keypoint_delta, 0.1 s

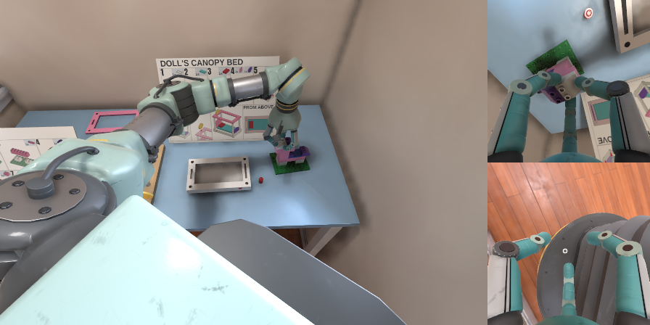R 133 1034 -300, -40 84 -38, -68 1 73, 60, tips 0 -38 147, 33 19 147, -33 19 147. L 123 560 491, 4 100 1, -98 5 -17, 27, tips 0 18 144, 21 -8 146, -21 -8 146. Base. Head 34 54. Camera 1459, 0 81 59, 100 0 0

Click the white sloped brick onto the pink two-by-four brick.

R500500500503500497497500504t500500500i500500500m500500500 L501500500514499503484501498t500498500i494501498m506501498 B500500500
